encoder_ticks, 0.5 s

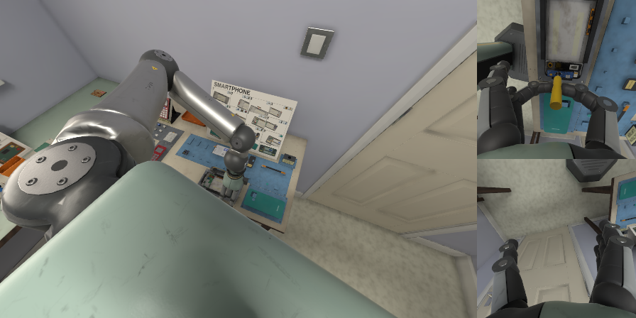R joints -2 132 15 120 -74 41 42, 396 -399 1214, 0 0 -100, 0 100 0, 126, tips 0 -75 145, 23 74 147, 0 74 147, -23 74 147. L joints 85 41 -118 130 -70 -20 7, 312 196 846, -6 4 -100, 98 18 -5, 7, tips 0 14 128, 23 -79 145, 0 -11 131, -23 -78 145. Torso joints 789. Base. Head 33 58. Camera 112 37 1501, 44 29 -85, 55 -84 0
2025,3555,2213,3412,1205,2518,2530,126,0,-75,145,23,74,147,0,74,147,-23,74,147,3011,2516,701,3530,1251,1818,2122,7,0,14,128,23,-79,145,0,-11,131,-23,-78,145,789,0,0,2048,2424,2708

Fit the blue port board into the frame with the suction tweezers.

2024,3555,2213,3411,1205,2518,2530,126,0,-75,145,23,74,147,0,74,147,-23,74,147,2997,2522,697,3520,1266,1802,2103,0,0,-4,116,23,-79,145,0,20,102,-23,-78,145,789,0,0,2048,2424,2708
